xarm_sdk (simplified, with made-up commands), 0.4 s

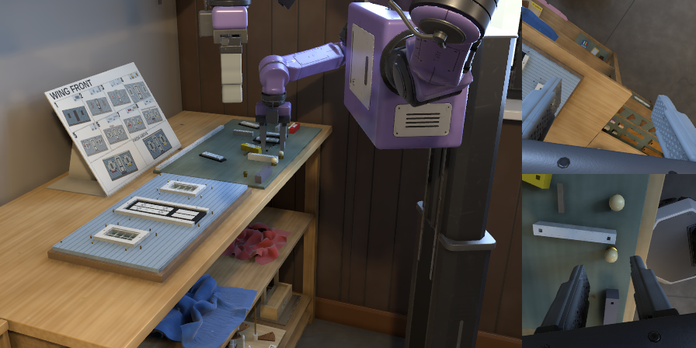R 287 -357 71, 1 0 -100, -99 15 -1, 44. L 401 301 396, 0 0 -100, 0 100 0, 94. Base. Camera 404 1183 600, -5 -93 -37, -100 6 -1
right.set_servo_cartesian([286.6, -356.9, 70.7, -179.4, 0.2, -98.7])
right.set_gripper_position(397)
left.set_servo_cartesian([401.3, 301.0, 395.7, -180.0, 0.0, -180.0])
left.set_gripper_position(850)
base.move(0.0, 0.0, 0.0)

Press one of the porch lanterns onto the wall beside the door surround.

right.set_servo_cartesian([282.8, -358.2, 70.6, -179.6, -0.1, -99.0])
left.set_servo_cartesian([401.5, 301.1, 395.4, -180.0, 0.0, -180.0])
